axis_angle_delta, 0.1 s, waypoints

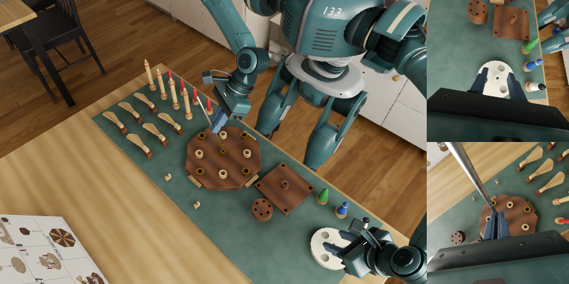R 503 5 183, 48 -16 -86, -37 -93 -3, 4. L 487 405 74, -13 -61 -78, -98 19 1, 42. Base. Camera 864 421 833, -39 -46 -79, -72 69 -5

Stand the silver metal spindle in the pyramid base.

right position: -2.6 0.2 -1.9; rotation: -0.30 -0.72 0.62 16.6; gripper: 0.0
left position: 0.0 -0.1 0.1; rotation: -0.01 -0.13 0.99 0.4
base: 0.0 0.0 0.0
